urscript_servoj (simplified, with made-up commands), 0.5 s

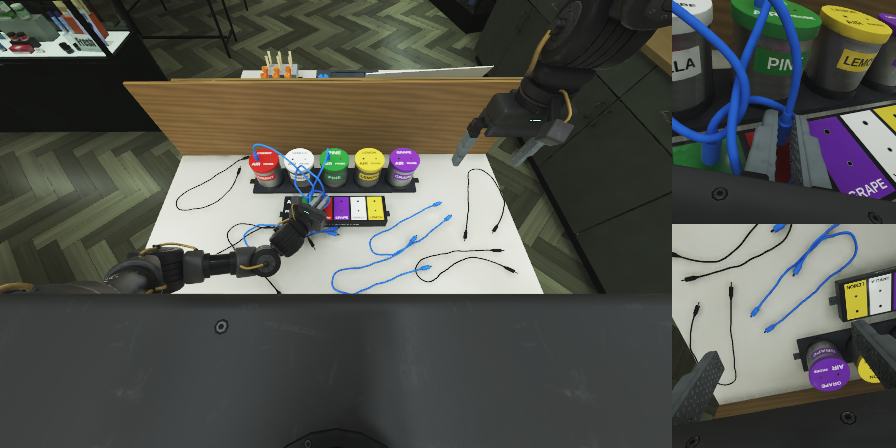R joints -37 144 39 126 -55 25 169, 431 -301 372, 0 0 -100, 0 100 0, 110. L joints 31 26 -90 97 43 -30 -144, 534 44 74, 85 -44 -29, -46 -89 0, 12. Torso joints 832. Base. Head 0 63. Camera 112 0 708, 46 0 -89, 0 -100 0
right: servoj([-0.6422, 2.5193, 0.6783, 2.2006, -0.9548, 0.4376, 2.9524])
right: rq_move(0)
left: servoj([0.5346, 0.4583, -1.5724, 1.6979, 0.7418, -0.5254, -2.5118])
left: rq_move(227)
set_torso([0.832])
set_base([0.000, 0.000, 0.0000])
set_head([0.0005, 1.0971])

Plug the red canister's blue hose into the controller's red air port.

right: servoj([-0.6455, 2.5232, 0.6790, 2.1950, -0.9543, 0.4395, 2.9513])
left: servoj([0.5430, 0.4694, -1.5702, 1.6868, 0.7157, -0.5278, -2.4927])
left: rq_move(254)
set_base([0.000, 0.000, -0.0001])
